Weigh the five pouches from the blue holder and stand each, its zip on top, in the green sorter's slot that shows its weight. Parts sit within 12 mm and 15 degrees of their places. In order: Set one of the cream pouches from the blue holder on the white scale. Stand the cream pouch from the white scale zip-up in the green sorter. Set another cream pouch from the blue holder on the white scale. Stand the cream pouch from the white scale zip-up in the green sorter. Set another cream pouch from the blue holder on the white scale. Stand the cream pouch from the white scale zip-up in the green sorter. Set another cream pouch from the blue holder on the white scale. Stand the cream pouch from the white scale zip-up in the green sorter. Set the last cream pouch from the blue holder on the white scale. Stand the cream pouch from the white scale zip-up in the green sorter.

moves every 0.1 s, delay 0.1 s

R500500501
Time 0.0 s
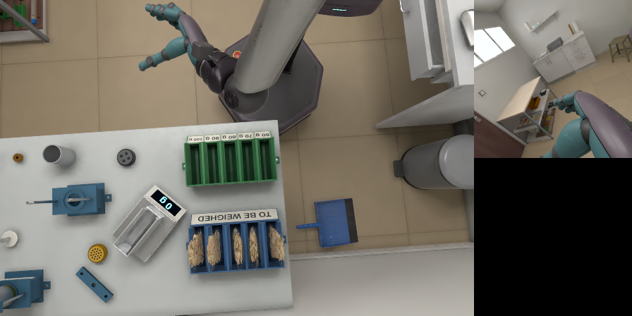C584 R461647326406534507509504599096t515488623i521606624m504606625r487607622l472604602e535556329

B501497501
B502490504
B504481507
B507471511
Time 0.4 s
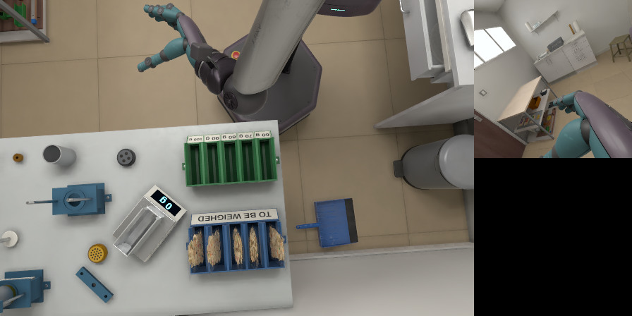C584 R459647325406534507508504600096t515488623i521606624m504606625r487607622l472604602e533556329

B509461514
B511453517
B512447520
B514441522
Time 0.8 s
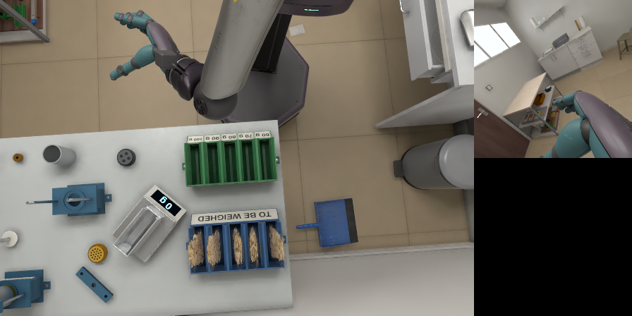C584 R446647321406534503505504600096t515488623i521606624m504606625r487607622l472604602e520556328

B515437524
B516434524
B516433525
B516433525
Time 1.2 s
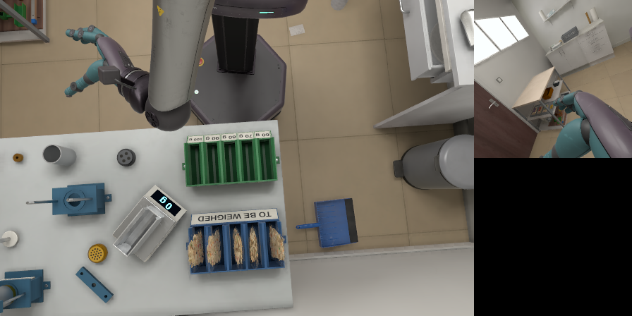C584 R421647312406534496497504600096t515488623i521606624m504606625r487607622l472604602e497556325

B516435525
B515438523
B514442522
B512447520
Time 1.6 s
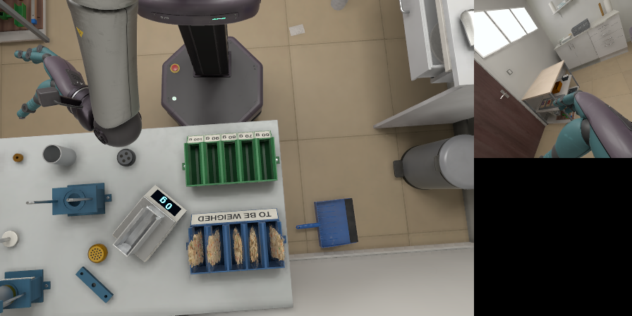C584 R401647302407534490490504599096t515488623i521606624m504606625r487607622l472604602e474556319

B511454517
R501499502 B509462514
B507471511
B504480508
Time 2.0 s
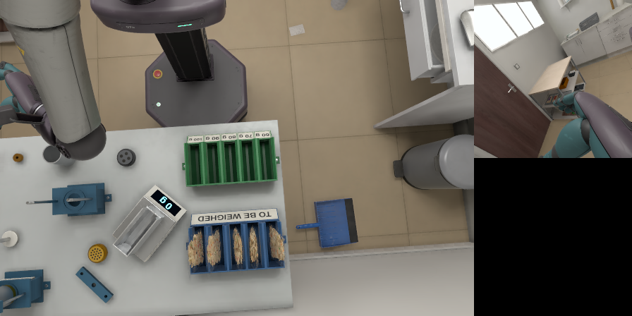C584 R384647293407534485485504599096t515488623i521606624m504606625r487607622l472604602e457556315

B502490504
hold
hold
hold
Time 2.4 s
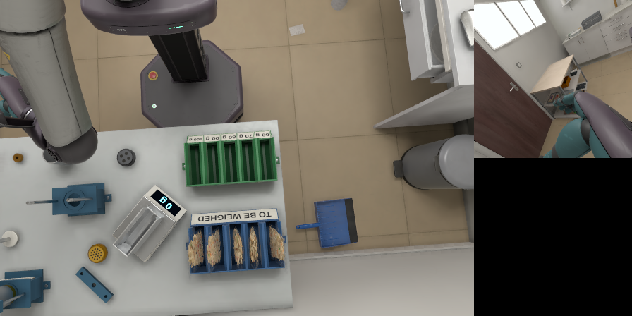C584 R381647292407534483484504599096t515488623i521606624m504606625r487607622l472604602e452556313

hold
hold
hold
R501501501499500499500
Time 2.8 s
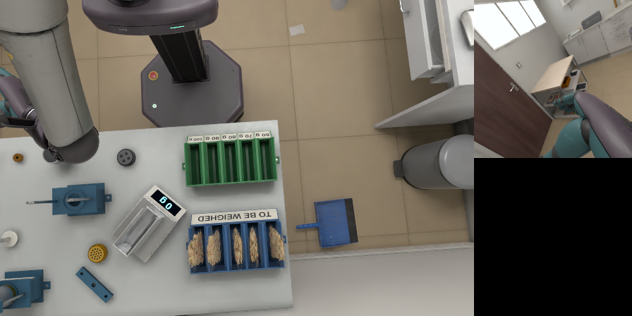C584 R381647292407534484484504599096t515488623i521606624m504606625r487607622l472604602e452556313

R504506501496501498500
R508512501492503496500
R513519501488505495500
R518526500483508492500e504502498
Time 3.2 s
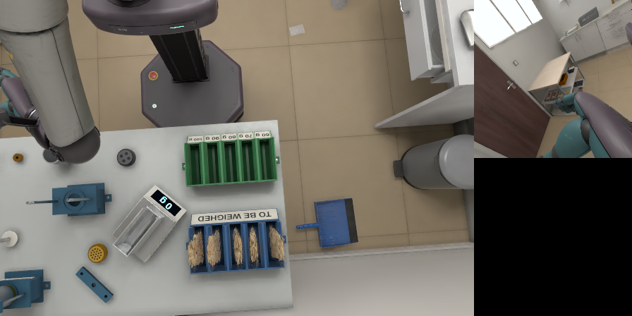C584 R383649292408536483486509599096t515488623i521606624m504606625r487607622l472604602e452556313

R525533499478511490500e506502498
R533539497473514488500e506502498
R541545494469518487500e506502498
R550549491465522485500e506502498
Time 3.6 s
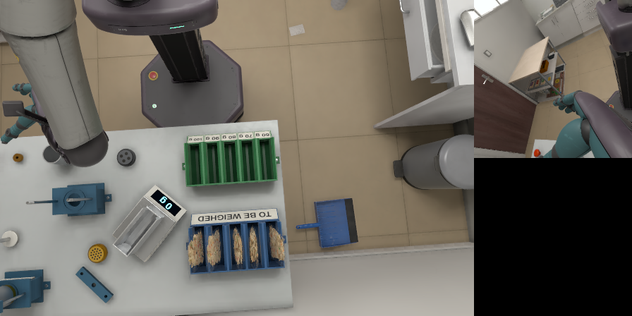C584 R391660291410541485499533594096t515488623i521606624m504606625r487607622l472604602e454557313

R559551487463527483500e506502498
R567551483460532482500e507502498
R575550478459537481500e507502498
R582547472458543480500e508503498
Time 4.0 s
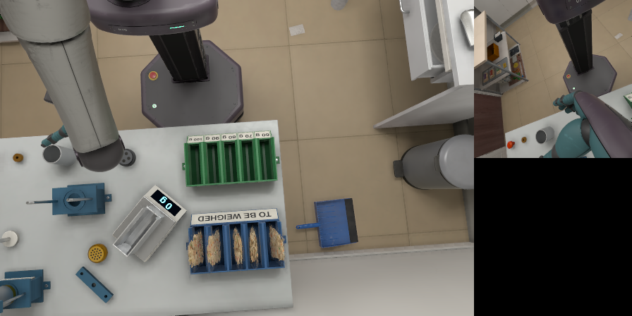C584 R407674288414550491527561574096t515488623i521606624m504606625r487607622l472604602e456558312

R587541465458548478500e508503498
R591534459459553477500e509503498
R591526453461558476500e509503498
R589518448463562475500e509503498
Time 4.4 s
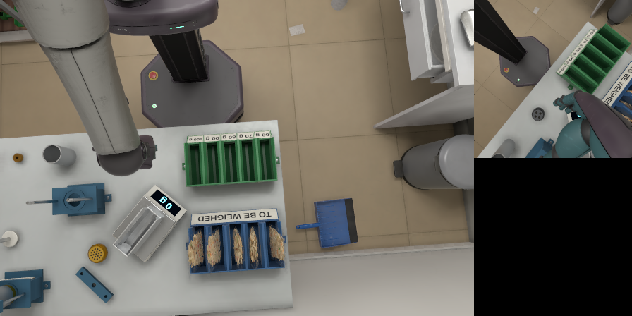C584 R438690277428569506569571509096t515488623i521606624m504606625r487607622l472604602e459559311

R584509444465565473500e509503498
R576501442468567472500
R566494442471568472500
R554488443473569472500
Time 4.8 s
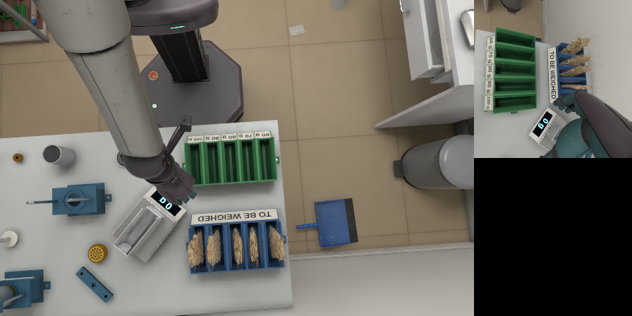C584 R466695260460590516566541437096t515488623i521606624m504606625r487607622l472604602e463560310

R542484446476568472500
R530482452478567472500e507504498
R519481458480564473500
R508482466482562475500
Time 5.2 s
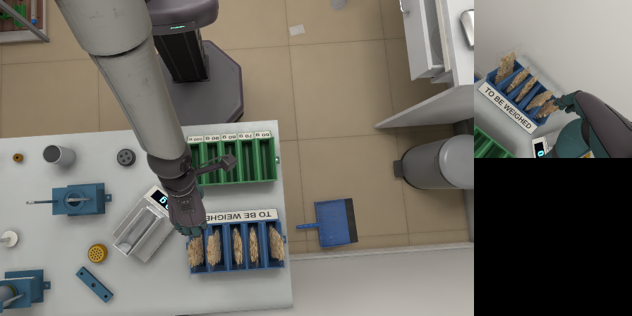C584 R482690242499600507509507401096t515488623i521606624m504606625r487607622l472604602e467561310

R500483474484558477500
R494486482485554479500
R491488489487550482500
R488490496488545485500
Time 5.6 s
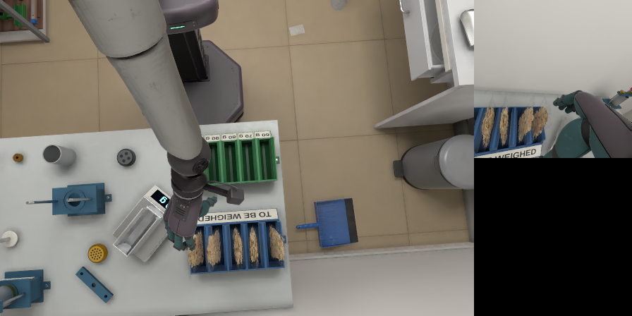C584 R483685233521596482448495414096t515488623i521606624m504606625r487607622l472604602e469562310

R487492501490540487500
R487495505492534490500
R488496506494528492500
R489497506495522494500
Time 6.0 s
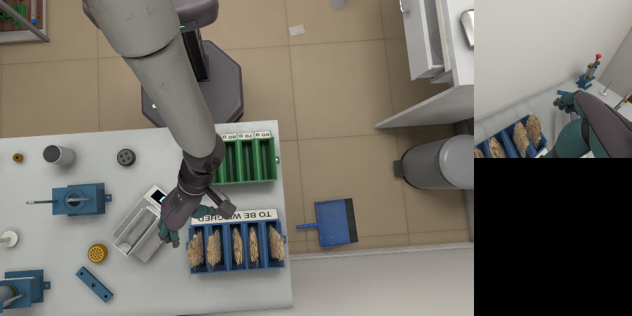C584 R480683231522590462417497445096t515488623i521606624m504606625r487607622l472604602e472563310

R492498505496516496500
R495499504498510497500
hold
hold
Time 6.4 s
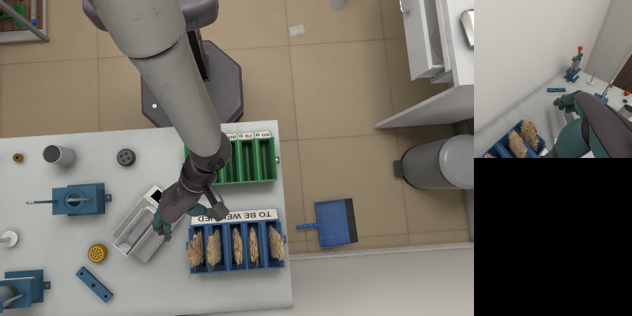C584 R477682232519587455408500460096t515488623i521606624m504606625r487607622l472604602e473563310

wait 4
R498498502
hold
hold
hold
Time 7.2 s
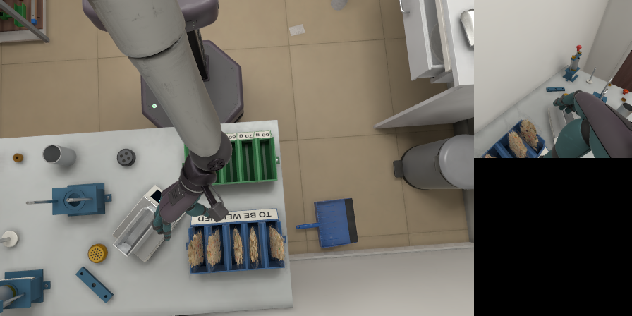C584 R477682233519587455408500461096t515488623i521606624m504606625r487607622l472604602e473563310

R499504501t500502501i500498501m500498500r500498500l500498501
R499509501t500512501i500488501m500488500r500488500l500491505
R499518501t500511501m500488500r500488500l500492504
R499526501499501500500t500513500i500488500m500488500r500489500l501493503
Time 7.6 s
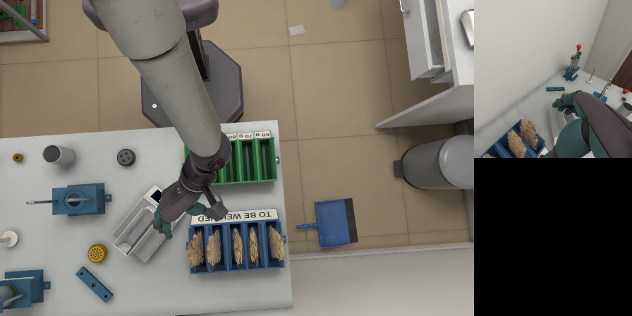C584 R477684233519587455408500461087t515495624i521597626m504599625r488599622l472599605e473564309

R499532501t500512500i500489500m500488500r500488500l501489503
R499535501t500512500i500488500m500488500r500488500l500487502
R498536502t500514500i500489500m500488500r500488500l499489500
R498536502t500512500i500489500m500488500r500488500
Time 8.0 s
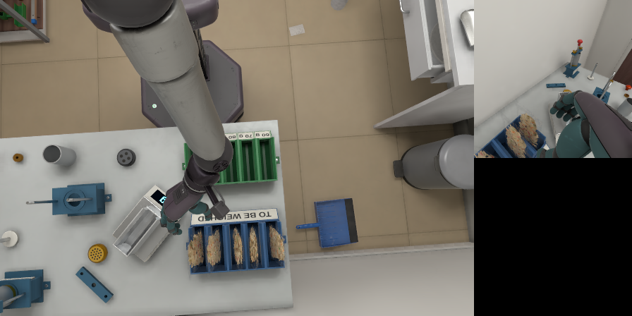C584 R477694233519587454408500462058t515510624i521583626m504584625r488584622l473582611e477570304

R499536502t500510500i500488500m500488500r500488500l500492499
R499534501t500508500i500495500m500495500r500495500l500495500
R499529501t500502500i500496500m500495500r500495500l500495500
R499521501t500503500i500498500
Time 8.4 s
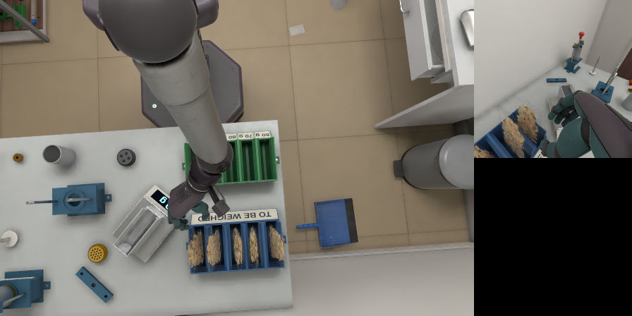C584 R477704233519587454408500462035t515522624i521571626m504572625r488572622l473574609e480579299

R499513502t500502499i500496499r500498500
Rt500499500i500499500
Rt500501500
hold
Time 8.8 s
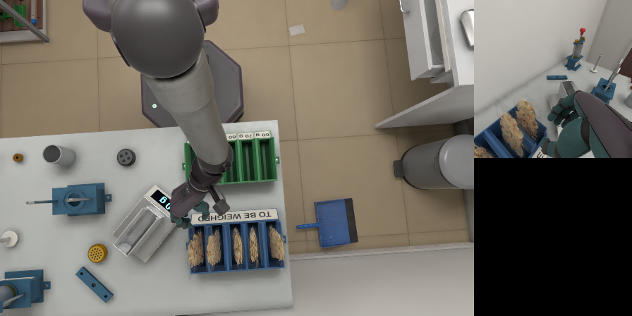C584 R477710233519587454408500462030t515524624i521569625m504569625r488570622l472572609e482583296

Rt500501500
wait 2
R497503499
R495509497
R491518493
R488525489
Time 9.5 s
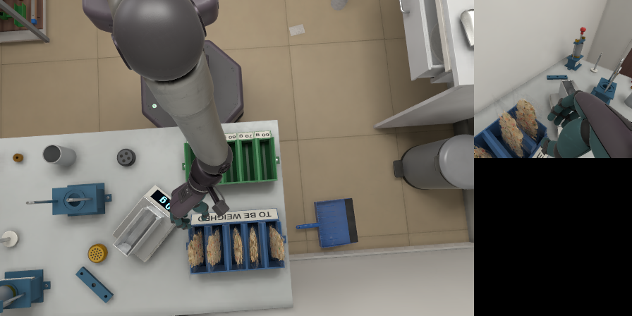C584 R477711232519587454408500462030t515524624i521569626m504569625r488570622l472572609e482584296

R488525484
R490521479
R495513474
R498506471
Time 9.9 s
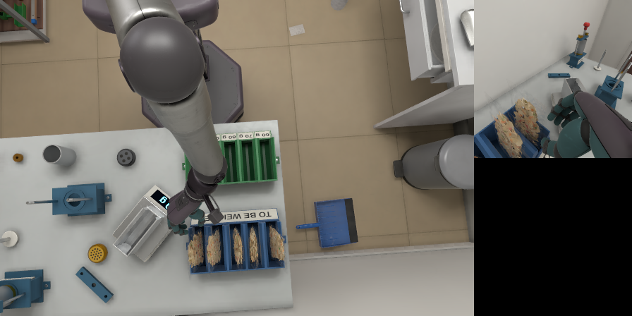C584 R474718228519587454408500462030t515524624i521569626m504569625r488570622l472572609e481592291

R500502469
R501500469
R502499471
R502499473
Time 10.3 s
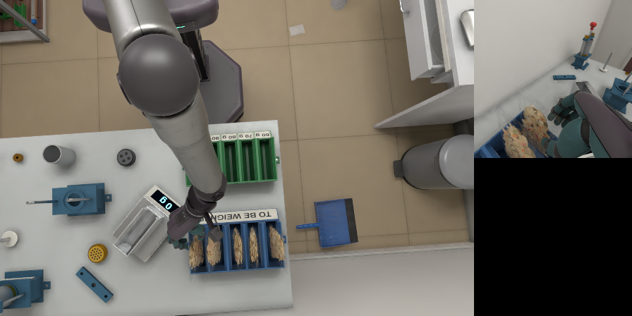C584 R474720217519587454408500462030t515524624i521569626m504569625r488570622l472572609e479596288

R502499477
R502499482
R502499489
hold
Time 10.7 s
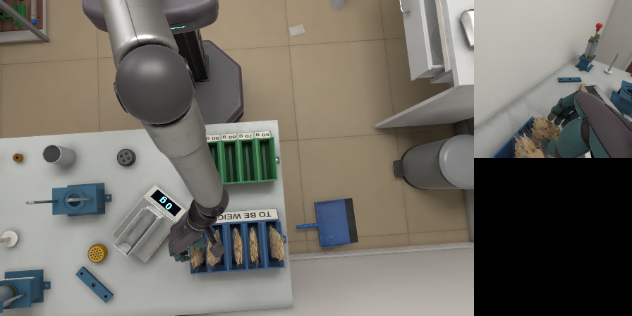C584 R475720210519587454408500462030t515524624i521569626m504569625r488570622l472572609e477599286

hold
R499499500t500504500i500494500m500495500r500495500l500495500
hold
Rt500504500i500494500m500495500r500494500l500495500
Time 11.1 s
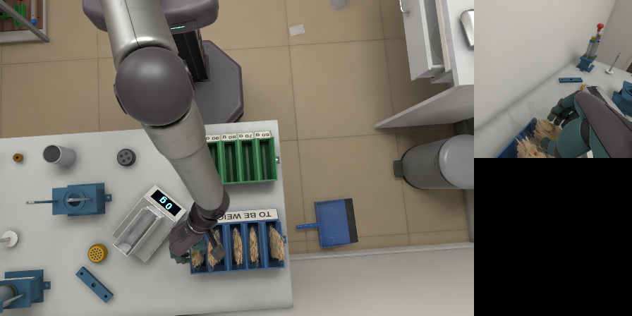C584 R475720209519587454408500462028t515525624i521568626m504568625r488569622l472571609e477600286

Rt500504500i500494500m500495500r500494500l500495500
Rt500504500i500494500m500495500r500494500l500495500
Rt500504500i500493500m500495500r500494500l500495500
Rt500505500i500495499m500495500l500495500
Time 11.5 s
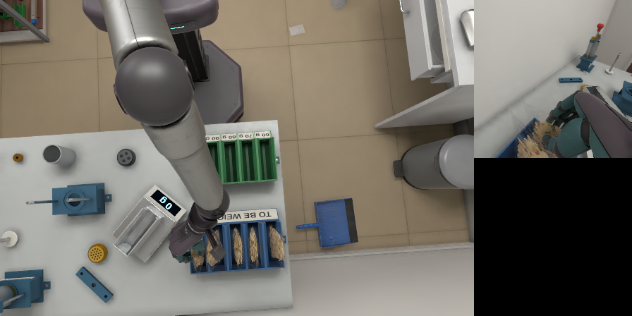C584 R475720208519587454408500462015t515530625i521560626m504561626r488560622l472563609e477600286

Rt500505500
Rt500506499
Ri500496499m500498499r500493500l500493500
Rt501508498i500494499m500497499l500493500
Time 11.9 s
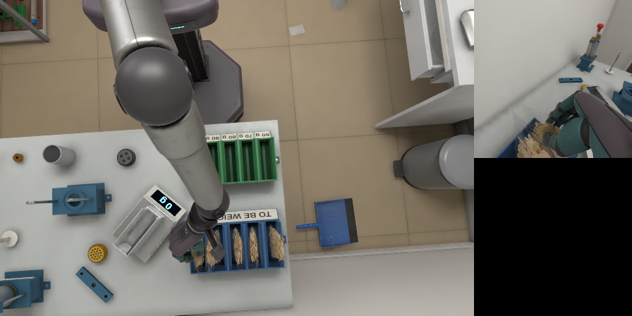C584 R475720209519587454408500462009t515533625i521557626m504557626r488557622l472559609e477600286

hold
Ri499495499r500497499l501497500
Rt500506498i499495498m500498499
Rm500498499r500498500l500498500
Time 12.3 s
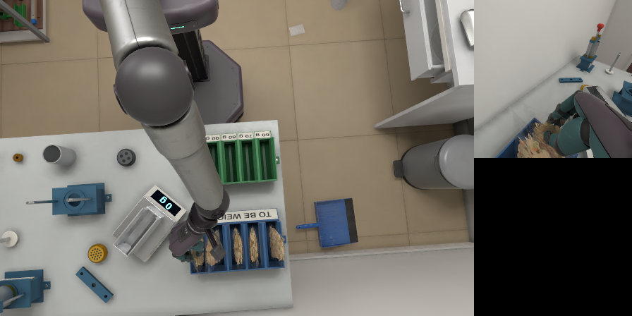C584 R475720208519587454408500462003t515536624i521554626m504555625r487550622l472552609e477600286

R499498501i500496499r500498500
R499496501
R499492501
R499489501
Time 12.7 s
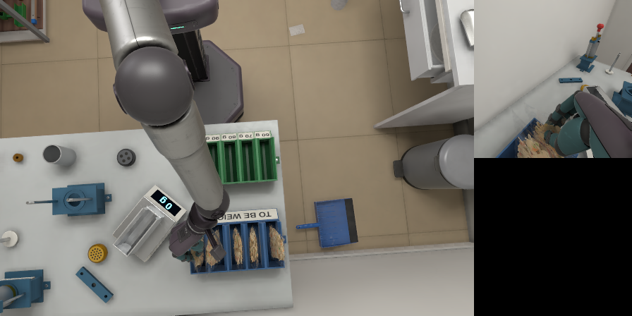C584 R475720208519587454408500462002t515537624i521553625m504554625r487549622l472550609e477600286

R499481501
R499472501t501505499
R500460501
R500453501m500498500
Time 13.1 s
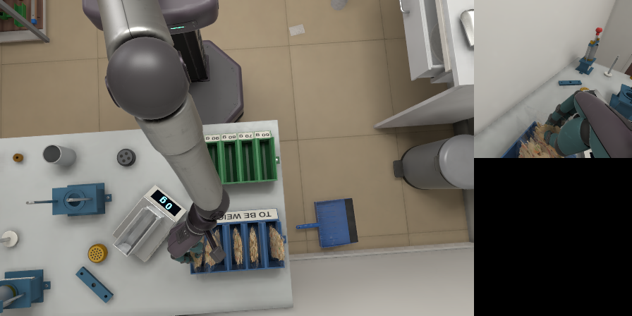C584 R475714209519587454408500462002t515536624i521553625m504554625r487549622l472550609e476596287

R500452501i500496499
R500456501r500499500
R500467501t501506498m500498499r500498500l500499500
R499476501t501507498i499495498
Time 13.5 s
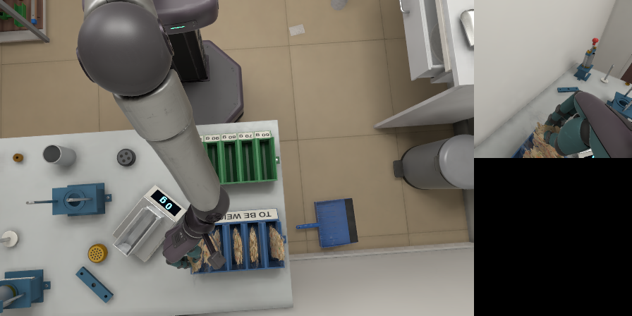C584 R476699209519587454408500462002t515536624i521553626m504554625r487549622l472550609e472585291

R499486501
hold
hold
hold
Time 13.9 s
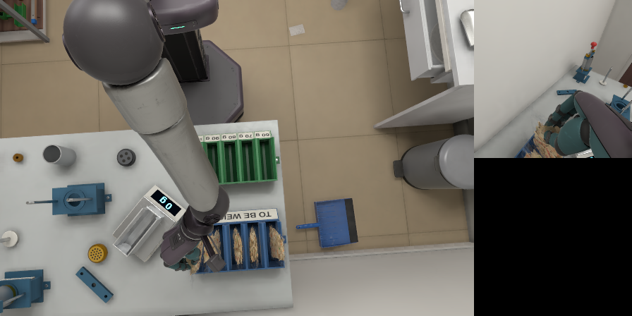C584 R476695209519587454408500462001t515536624i521552625m504553625r487548622l472549609e471581293

hold
hold
R496493502500502500500
R492486504500503500500
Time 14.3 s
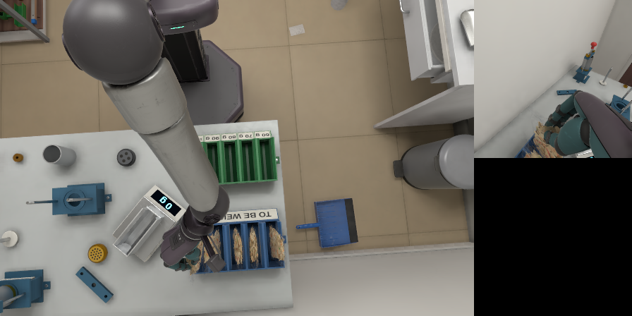C584 R476695208519587454408500462001t515536624i521552625m504553625r487548622l472549609e471581293

R484475508500506500500
R476467512500509500500
R465465516500513500500e487474517
R456469520500516500500i500496499
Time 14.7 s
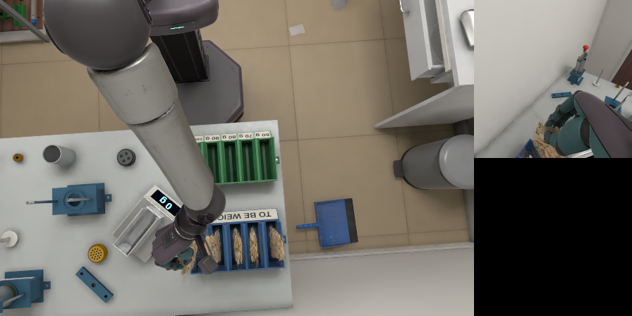C584 R471687211515587453405500468001t514536624i521552625m504553625r487548622l472549609e468576296

R447479524500520500500
R441488526500522500500
R437495528500524500500
R438498528500523500500
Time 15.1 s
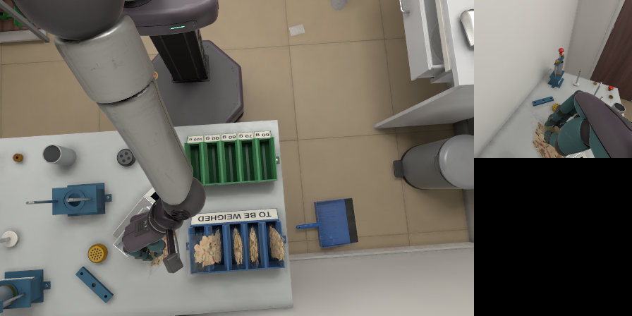C584 R454681217505587451401500489001t514537624i521552626m504553625r487548622l472549609e464569301

R443500526500522500500
R450501523500519500500
R460503518500515500500
R469505514500511500500
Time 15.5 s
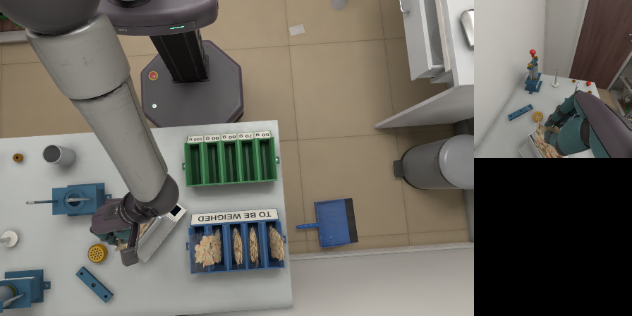C584 R436681225494587451401500512001t514537624i521552626m504553625r487548622l472549609e459567301

R479505509500508500500
R487505506
hold
hold
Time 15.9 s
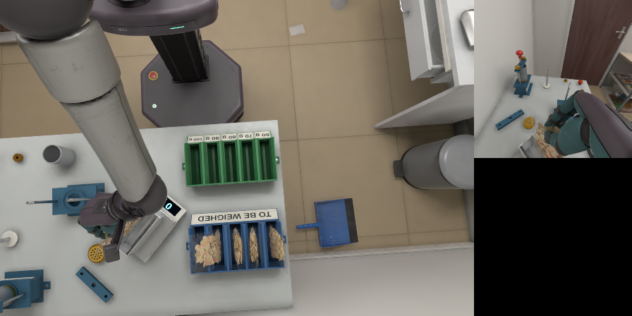C584 R430683228490587451402500520001t514537624i521552626m504553625r487548622l472549609e457568300

hold
hold
hold
hold
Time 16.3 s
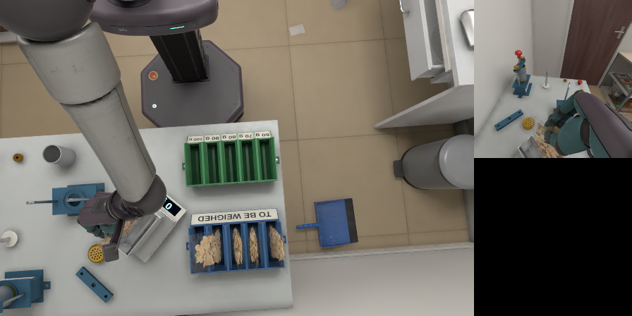C584 R429683228490587451402500521001t514537624i521552626m504553625r487548622l472549609e457568300

hold
hold
hold
hold
hold
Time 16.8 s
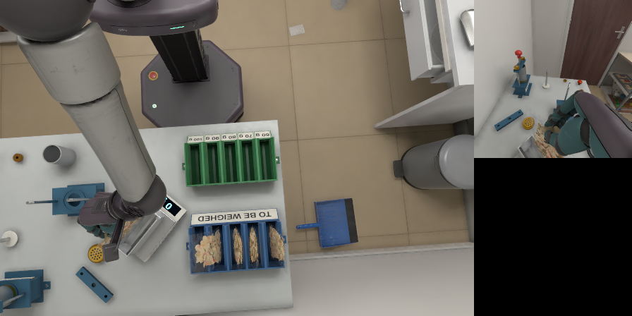C584 R429683228490587452402500521001t514537624i521552626m504553625r487548622l472549609e457568300

hold
R499499500
R499499499
R499499497500499500500
R499500497
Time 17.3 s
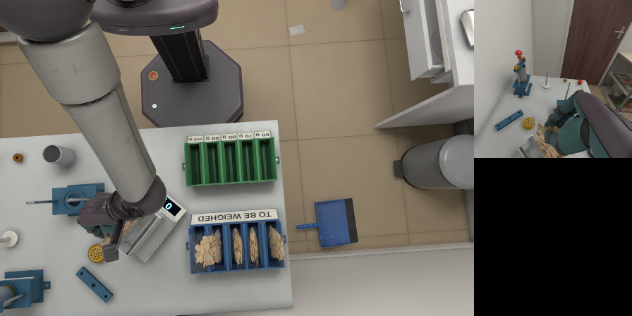C584 R429683227490587451402500521001t514537624i521552626m504553625r487548622l472549609e457568300

R499505496
R499511497500499500500
R499516497
R499519497
